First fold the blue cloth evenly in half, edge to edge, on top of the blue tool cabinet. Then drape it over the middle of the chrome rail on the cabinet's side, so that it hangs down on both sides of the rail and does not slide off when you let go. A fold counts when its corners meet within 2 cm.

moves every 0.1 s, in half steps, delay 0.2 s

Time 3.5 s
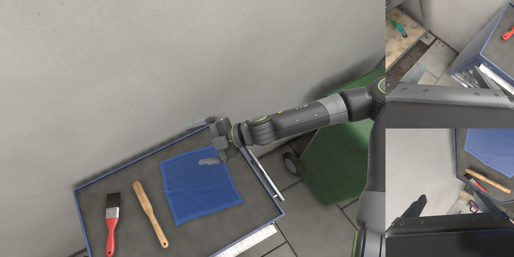C561 R483675330410544505529568433110e602626330 L411717170454576545553483583110e499700116

R482460457555466539500
R490470450555468536500
R493478444558468534500
R496490442560468530500
R498504442560470527500
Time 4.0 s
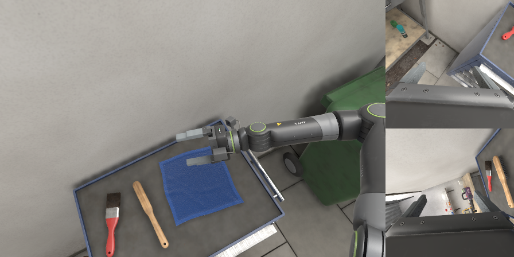C561 R477665319401509486511598484110e604646325 L411717170454576545553483583110e499700116

R497516440560472524500
R497526440560474521500
R497538443560476518500
R495548445559476514500
R494556449558478510500
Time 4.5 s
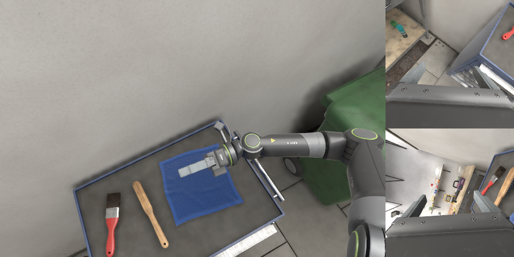C561 R475669303407501462485591539110e600666318 L411717170454576545553483583110e499700116

R492560453555480507500
R489564458552480504500
R490568466552482501500
R490566468548484499500
R490566474545484496500
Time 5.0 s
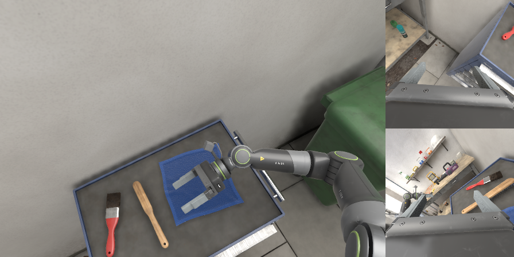C561 R473686291416517449466558574110e592681309 L411717170454576545553483583110e499700116

R490564480543486496500
R491560484538486495500
R492556485536488492500
R492552488533490492500
R493546490529490493500
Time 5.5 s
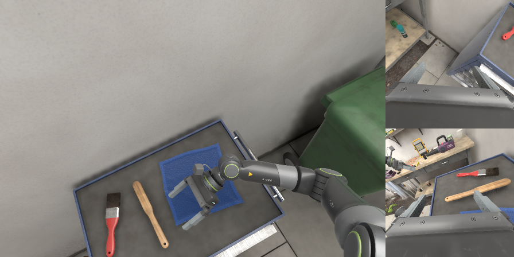C561 R469704285424540449456526586110e584692300 L411717170454576545553483583110e499700116

R496540493526492493500
R496534496523494493500
R497530497520494492500
R497526497516494494500
R500520497512496495500
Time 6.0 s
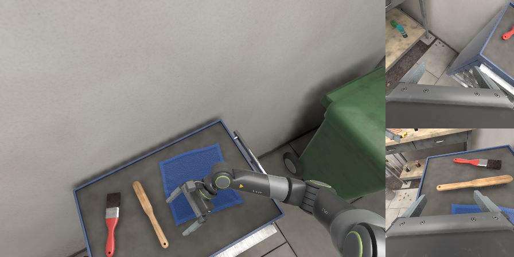C561 R467717283432558456450506586110e575698292 L410717170454576545553483583110e499700116

R501514499510496496500
R501508499509498498500
hold
R501500499501500499500
hold
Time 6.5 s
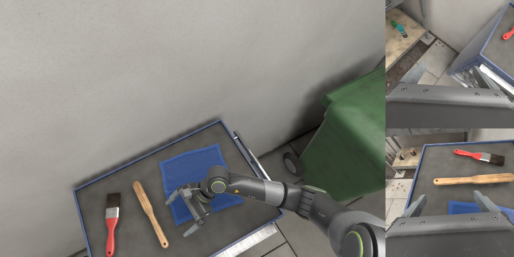C561 R467721283435564460447500585110e573699289 L410717170454576545553483583110e499700116

hold
R501498499
hold
hold
hold
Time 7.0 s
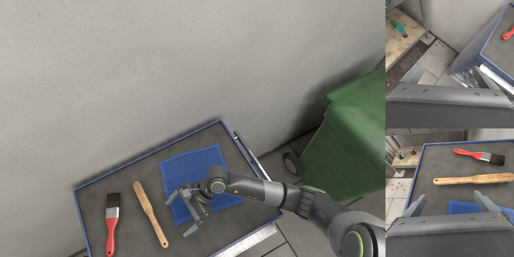C561 R467721283435565460447500585110e573700289 L410717170454576545553483583110e499700116

R504498499
hold
R503498497
hold
R501498499
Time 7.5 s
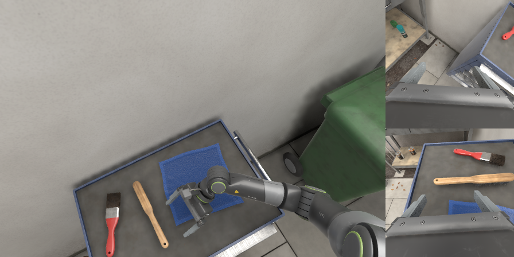C561 R467721283435564460447500585110e573699289 L410717170454576545553483583110e499700116

R501504499500500500460
R503516497500500500460
R503526494500500500460
R502530496
R502530496
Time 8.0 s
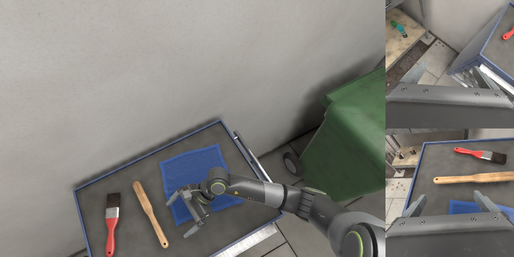C561 R467723282435565460447500585110e573700288 L410717170454576545553483583110e499700116

R502530496500500500460
R503530497500500500460
R503530497500500500472
R503530497
R503532497
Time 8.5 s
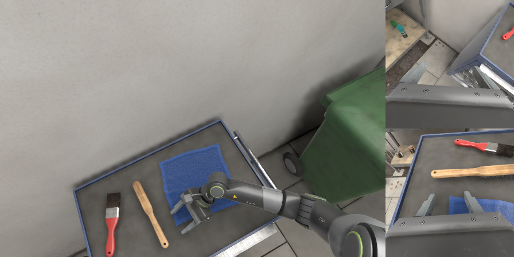C561 R467732281435564459447500585059e573702284 L410717170454576545553483583110e499700116

R500524500501500501489
R498510504
R497502508500500500489
R497502511
R497502511499500499490
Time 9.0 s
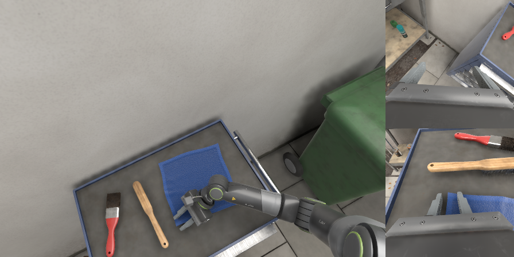C561 R466738282435564460447500585023e572703282 L411717169454576545553483583110e499700116

R495502510500500500490
R497502508501500499494
R497502511501500499494
R498502510
hold
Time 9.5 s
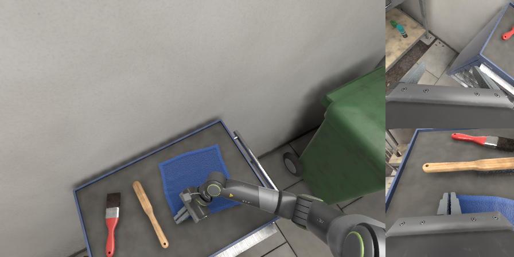C561 R465738285435564459447500585005e570702284 L411717169454576545553483583110e499700116

hold
hold
R498482515
R492460529
R485442540
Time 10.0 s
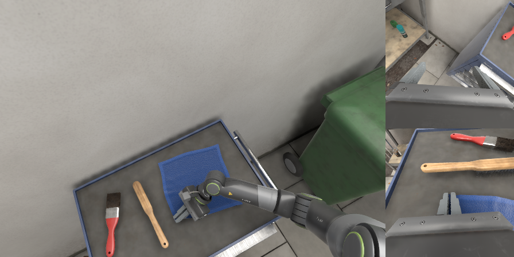C561 R464737285435564459447500585004e570702284 L411717169454576545553483583110e499700116

R485436546
R485438549
R483444553
R482452560
R479466566500504500500
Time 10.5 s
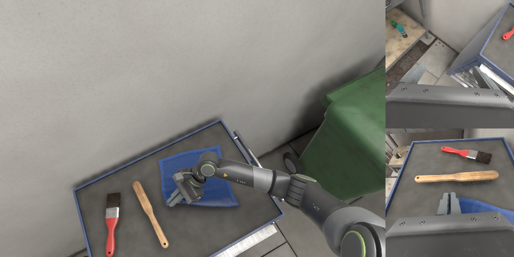C561 R460722298435564459447500585004e566695297 L410717170454576545553483583110e499700116

R477488570500514500500
R477508573500522500500
R482518563500524500500
R487518545501518501500
R493510522501510501500
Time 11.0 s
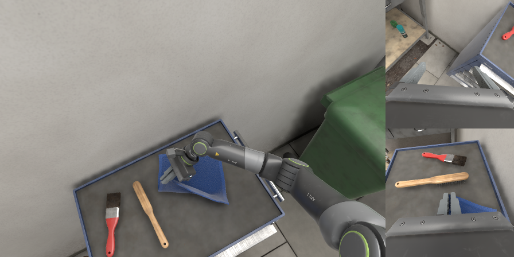C561 R453719317431564467457501590004e560688307 L410717170454576545553483583110e499700116

R500502506
hold
hold
hold
hold
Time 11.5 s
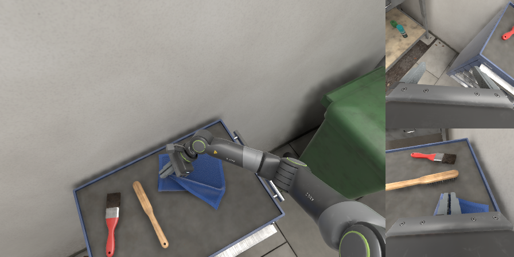C561 R452721321429564471463500593004e558687307 L411717170454576545553483583110e499700116

hold
hold
R492508518500510500500
R484520539500520500500
R479528554500526500500
